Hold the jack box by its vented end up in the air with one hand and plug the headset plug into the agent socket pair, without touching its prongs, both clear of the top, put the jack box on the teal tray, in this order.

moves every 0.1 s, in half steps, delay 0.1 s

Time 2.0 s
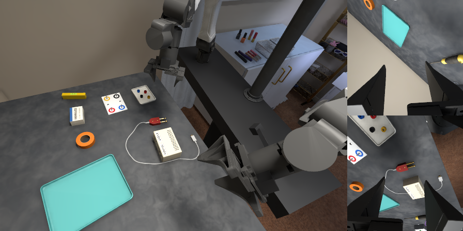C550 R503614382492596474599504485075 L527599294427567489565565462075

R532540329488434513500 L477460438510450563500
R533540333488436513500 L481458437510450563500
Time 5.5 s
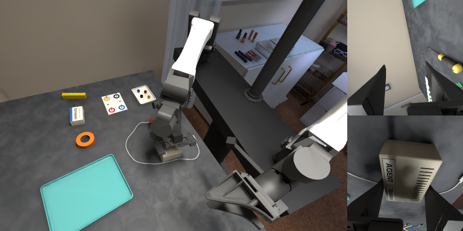C550 R510645335511594469594500535075 L526606279418534454536593505075

hold
R499514503
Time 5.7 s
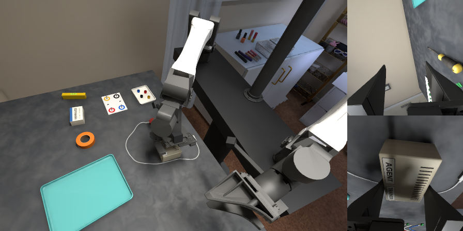C550 R511645335511594469594500535069 L526606279418534454536593505075

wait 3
R498482501498504496500 L498500522498508501500
R499452498496508495500 L496496543494518502500
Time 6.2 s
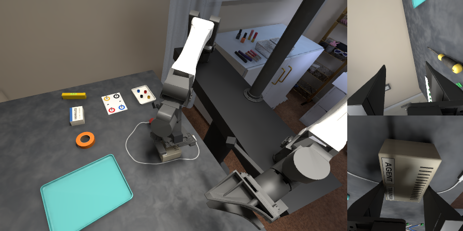C550 R511645335511594469594500535070 L526606279418534454536593505075

R500432500495514493500 L492496570493526505500
R501416502495522489500 L491496594492534507500
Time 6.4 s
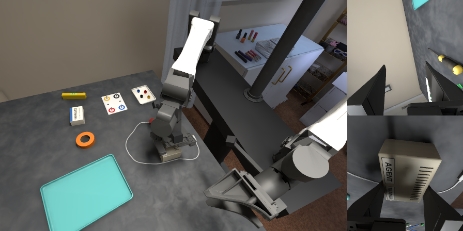C550 R511644335512594469594500534070 L525605281416533457535593503075

R494400496490532487500 L488502619492540507500
R485386491487544484500 L484504636492546507497
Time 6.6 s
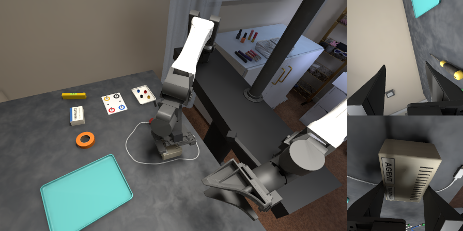C550 R511643337513595471595496530070 L524605288413532463534594499075

R473380487481556480500 L483512643494546507500
R464380487479568476500 L481520644495544504500
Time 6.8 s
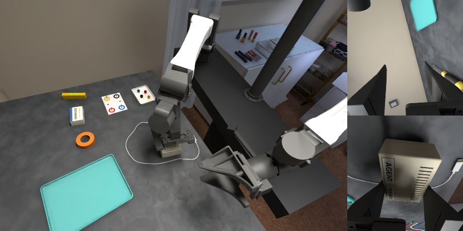C550 R511640337513594470597493522070 L523606298409531473533594495072

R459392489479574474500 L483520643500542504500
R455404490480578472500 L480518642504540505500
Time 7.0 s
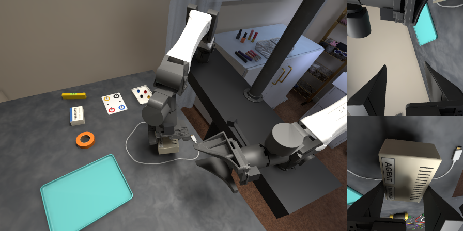C550 R508635338513593466599489507070 L522608310406530485532594490072

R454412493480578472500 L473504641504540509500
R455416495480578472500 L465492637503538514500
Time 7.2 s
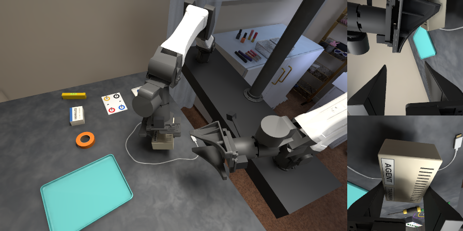C550 R504632339512592463598483490070 L520611322405532497532594486072

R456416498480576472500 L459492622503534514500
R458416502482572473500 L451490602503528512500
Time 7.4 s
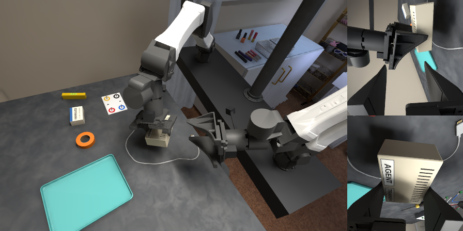C550 R501629339510591459594477473070 L520613333406533509531594484072

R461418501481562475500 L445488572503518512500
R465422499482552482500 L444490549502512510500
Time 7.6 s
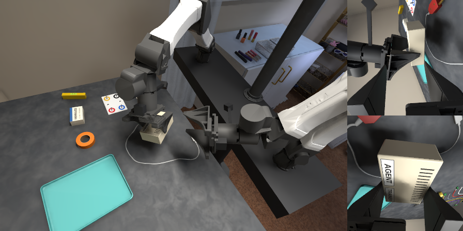C550 R497627341508590457586472458070 L517615341407533517530594481072

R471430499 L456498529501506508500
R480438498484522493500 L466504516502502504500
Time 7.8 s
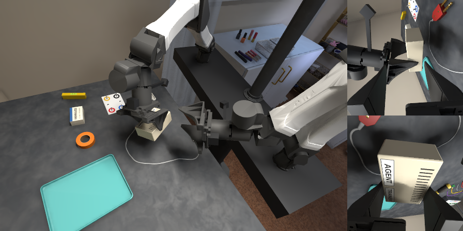C550 R494624342507589455579468448070 L514615345408532520528594481072

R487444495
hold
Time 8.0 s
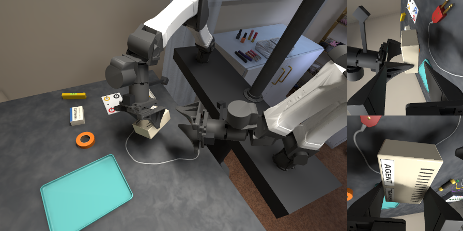C550 R492623343506589454576466444070 L512617346408533521529594480072

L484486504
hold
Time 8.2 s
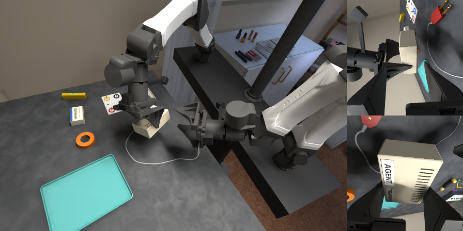C550 R492623343506589454575466443070 L512618346408533521529594480072

hold
L484494509502502504500
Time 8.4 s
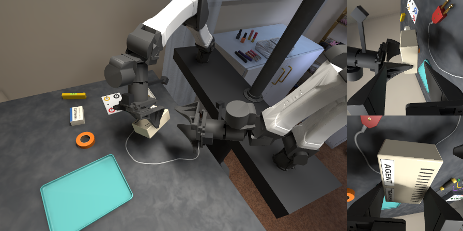C550 R492623343506589454575466443070 L512617346408533521529594480072

L482502514501506502500
L470514517498508501500
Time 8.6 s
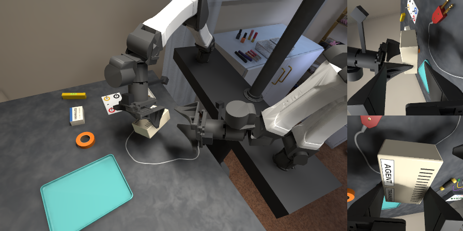C550 R492623343506589454575466443070 L511618346408533521529594480072

L463522520496508500500
L454526521494508500500
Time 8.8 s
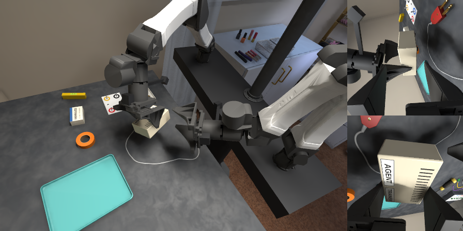C550 R492623343506589454575466443070 L510619347409534522530593480072

L450522520494506502492
L446518516495502504500
